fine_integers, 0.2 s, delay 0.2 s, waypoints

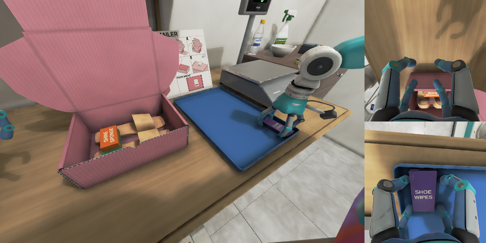R 273 -493 17, -1 0 -100, 66 75 -1, 79, tips 0 -47 123, 46 0 123, 0 46 123, -46 0 123. L 435 213 146, -1 0 -100, 73 68 -1, 52, tips 0 33 123, 33 0 123, 0 -33 123, -33 0 123. Base. Head -29 41. Camera 150 -40 321, 66 -36 -66, -48 -88 0
27276,-49267,1682,-11130,-29273,54,7916,0,-4672,12277,4582,0,12298,0,4584,12280,-4642,0,12294,43513,21331,14591,-12473,-28776,64,5235,0,3322,12279,3271,0,12319,0,-3254,12303,-3256,0,12320,0,0,0,-4975,7204

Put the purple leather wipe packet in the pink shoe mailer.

27280,-49281,1692,-11132,-29275,57,4906,0,-3261,12220,2799,0,12138,0,2881,12118,-2920,0,12129,43559,21351,14619,-12454,-28780,-6,5243,0,3230,12259,3304,0,12326,0,-3250,12225,-3273,0,12326,38,2,-5,-4957,7204
